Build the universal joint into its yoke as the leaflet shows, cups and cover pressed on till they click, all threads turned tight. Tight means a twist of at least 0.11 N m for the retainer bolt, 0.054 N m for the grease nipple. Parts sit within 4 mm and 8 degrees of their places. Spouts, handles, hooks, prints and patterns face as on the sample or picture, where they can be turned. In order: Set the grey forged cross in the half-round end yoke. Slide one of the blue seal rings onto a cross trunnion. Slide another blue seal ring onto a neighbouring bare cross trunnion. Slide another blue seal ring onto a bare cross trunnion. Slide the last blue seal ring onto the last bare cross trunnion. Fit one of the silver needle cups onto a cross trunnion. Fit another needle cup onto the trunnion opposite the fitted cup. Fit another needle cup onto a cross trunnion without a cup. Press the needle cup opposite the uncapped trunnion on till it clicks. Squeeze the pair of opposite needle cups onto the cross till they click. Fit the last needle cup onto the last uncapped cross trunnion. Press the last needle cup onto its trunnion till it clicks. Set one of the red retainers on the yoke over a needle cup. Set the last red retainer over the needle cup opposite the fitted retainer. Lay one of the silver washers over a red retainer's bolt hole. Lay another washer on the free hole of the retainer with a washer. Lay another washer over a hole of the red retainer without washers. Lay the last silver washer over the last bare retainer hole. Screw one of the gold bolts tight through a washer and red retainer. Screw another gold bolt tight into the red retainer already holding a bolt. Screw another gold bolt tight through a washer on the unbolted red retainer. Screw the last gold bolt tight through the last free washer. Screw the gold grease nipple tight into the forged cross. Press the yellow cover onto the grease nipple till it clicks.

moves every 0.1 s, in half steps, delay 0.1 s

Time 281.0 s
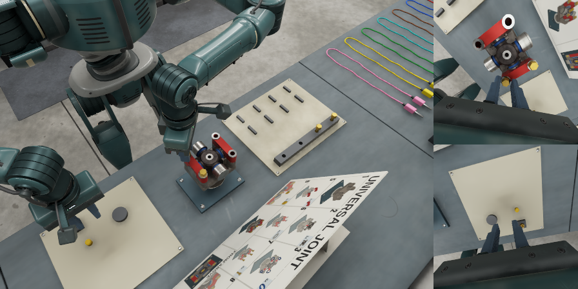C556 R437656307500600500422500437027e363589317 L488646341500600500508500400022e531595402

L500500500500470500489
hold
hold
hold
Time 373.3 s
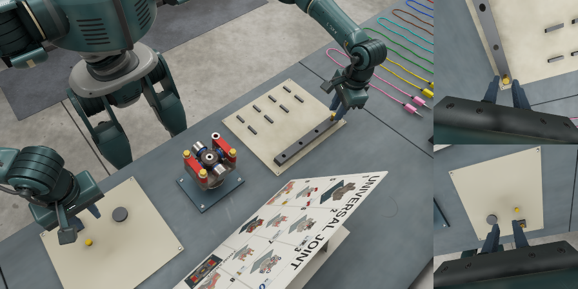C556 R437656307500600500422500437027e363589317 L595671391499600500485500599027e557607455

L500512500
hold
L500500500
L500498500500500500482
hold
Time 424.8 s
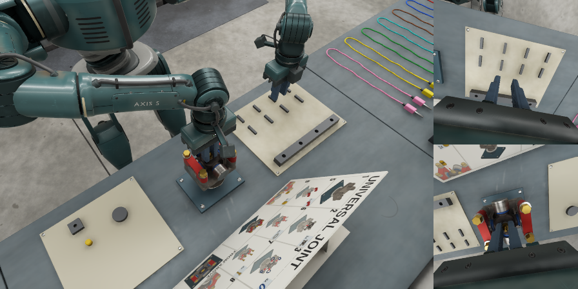C556 R501650343499600500409500458012e430577326 L551656396501600500579500561024e557601471

R502500500500622500500e505478510
R502500500500622500500
R502498502500622500500
R502498502500614500500e503480510
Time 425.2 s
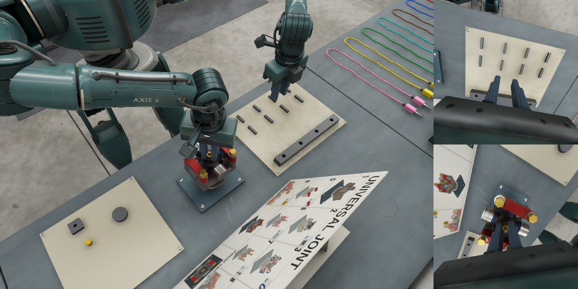C556 R501650343499600500409499542012e430574327 L551656396501600500579500561024e557601471

R502498502500574500500
R502498502498530500500
hold
hold
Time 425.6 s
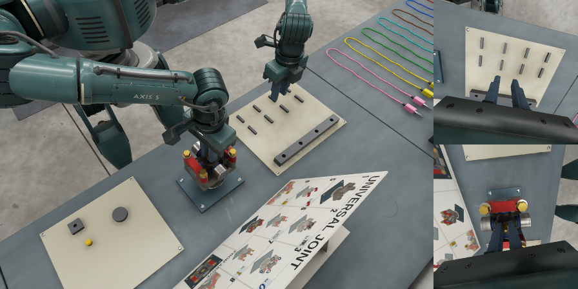C556 R501650343499600500428500570012e431571329 L551656396501600500579500561024e557601471

R500498500500498498508
R500498500500490498500
R500498500500450500500
R500500500500406502500e498514494
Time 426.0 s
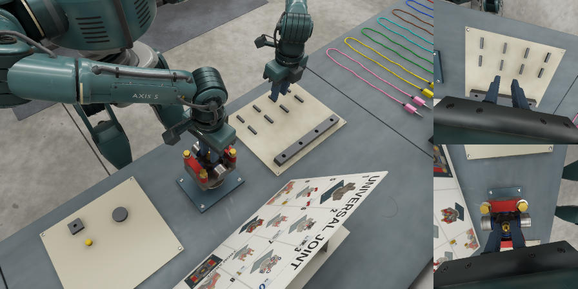C556 R501650343500600500424500565020e430571328 L551656396501600500579500561024e557601471

R498502498500384502500
R500500500500380502500
R500502500500378502500e497520492
R500500500500378500500
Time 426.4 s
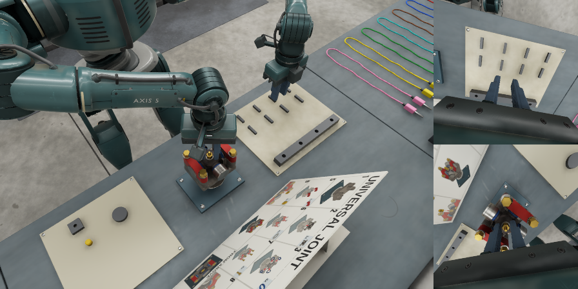C556 R501650343499600500402499479020e430576326 L551656396500600500579500561024e557601471

R498500500500378500500
R498500500500378502500e498518494
R500500500500378502500
R502500500500378500500e502510498
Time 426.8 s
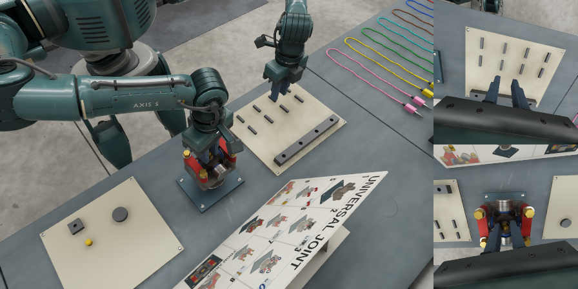C556 R501650343499600500453500412020e429580325 L551656396501600500579500561024e557601471

R500502498500378500500
R498500500500376502500
R500500500500376502500e500510498
R500500500500378500500
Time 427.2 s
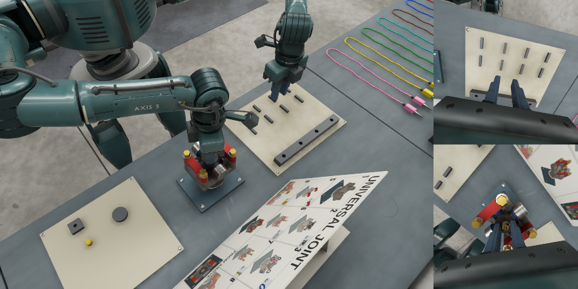C556 R501650343499600500538500408020e429583324 L551656396501600500579500561024e557601471

R500500500500378500500
R500502500500378500500e502512498
R500500500500378500500
R500500500500378500500
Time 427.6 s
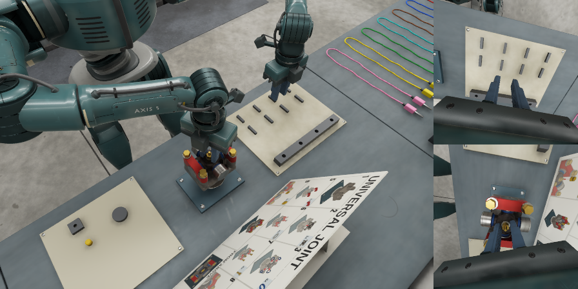C556 R501650343499600500595500470020e429585323 L551656396500600500579500561024e557601471

R500500500500378502500e498510498
R500500500498378500500
R500500500498378500500e498506498
R500502500500378500500
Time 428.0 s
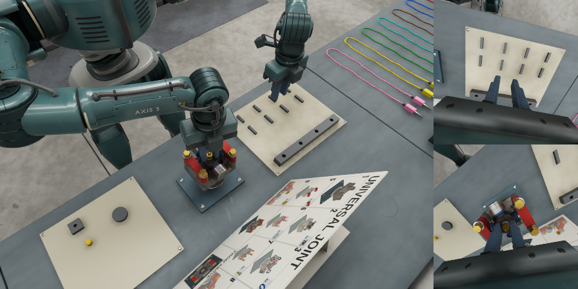C556 R501650343500600499585501553020e428587323 L551656396500600500579500561024e557601471

R500500500500378502500e502506500
R500500500500386502500
R500498500500426500500
R500500500500470500490
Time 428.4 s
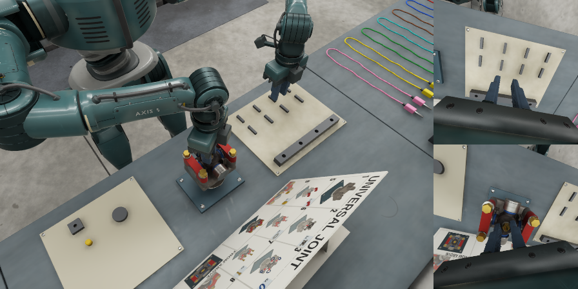C556 R501650343500600500526500596020e428589323 L551656396500600500579500561024e557601471

hold
R500500500500500500500
hold
R500500498500508500500
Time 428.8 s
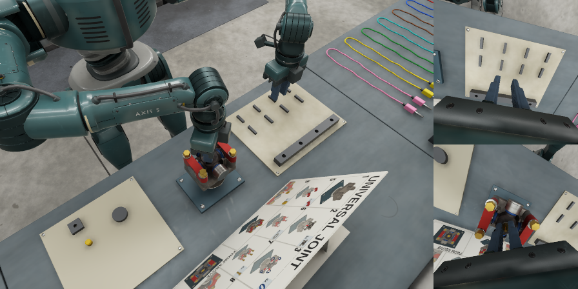C556 R501650343500600500524500597012e428589322 L551656396500600500579500561024e557601471

R500500498500548500497e502490502
R500500498500594500500
R500500498500618500500
R500500498500622498500e498492500
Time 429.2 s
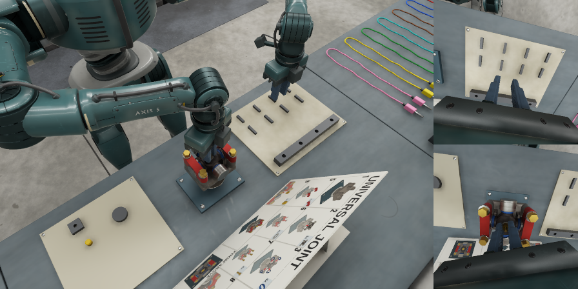C556 R501650343499600500570500571012e429588323 L551656396500600500579500561024e556601471

R500500498498624498500
R500500498498624500500e504486504
R500500498500624500500
R498500498500622500500e500490502
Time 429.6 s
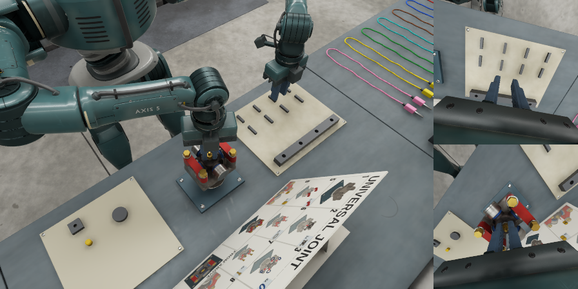C556 R501650343499600500600501491012e429586323 L551656396500600500579500561024e557601471

R498500498500622500500
R498500498500622500500e504486504
R498500498500622500500
R498500498500622500500
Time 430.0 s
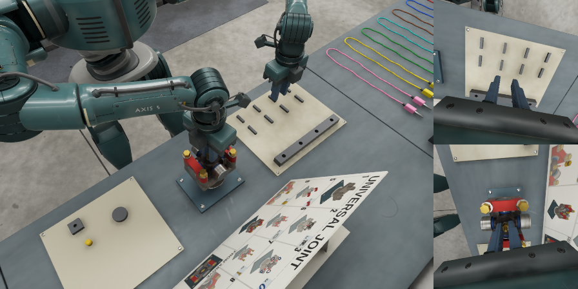C556 R501650343499600500558500418012e429584324 L551656396500600500579500561024e557601471

R498500500500624500500e502484504
R498500500500624500500
R498500500500622500500
R498500500500622500500e504482506
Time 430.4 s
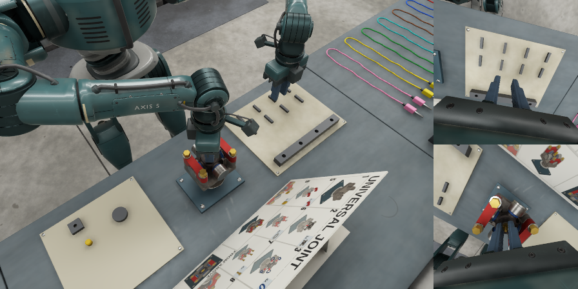C556 R501650343500600500474500403012e429581324 L551656396500600500579500561024e557601471

R498500500500622500500
R498500500500622500500
R498500502500622500500e504484506
R500500502500622500500
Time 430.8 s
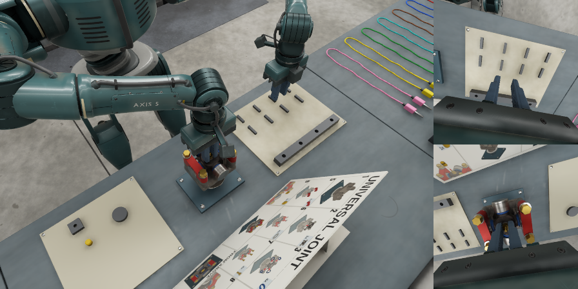C556 R501650343500600500409500458012e429578325 L551656396500600500579500561024e557601471

R500500502502622500500e503476510
R500500502502622500500
R500500502500622500500
R500500502500614500500e503480510
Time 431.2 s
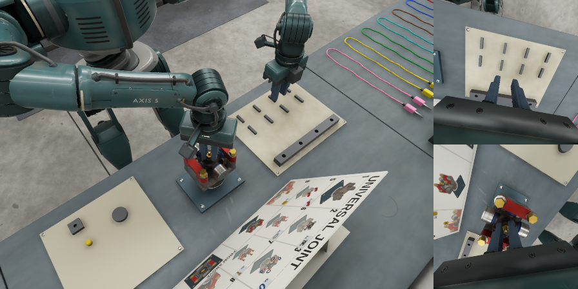C556 R501650343499600500409499542012e430574327 L551656396500600500579500561024e557601471

R502500502500574500500
R502500502500530500500
hold
hold
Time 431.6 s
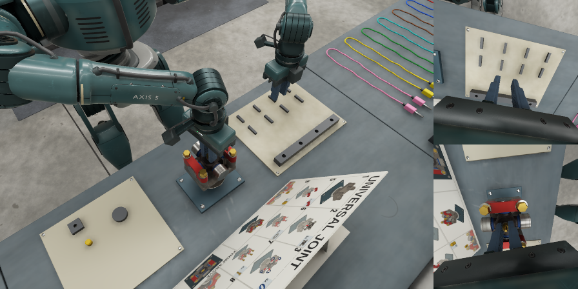C556 R501650343499600500429500570012e431572328 L550656396501600500579500561024e557601471

R502500500500498500508
R500500500500490500500
R500500500500452500500
R500500498500410500500
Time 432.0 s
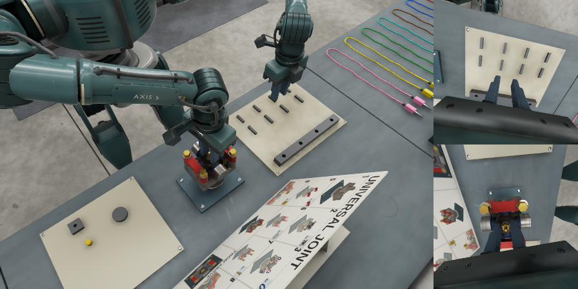C556 R501650343500600500420500560020e431573328 L551656396500600500579500561024e557601471

R500500498500388500500e497520490
R500500498500384500500
R498500500500382502500e498516494
R498500500500382502500
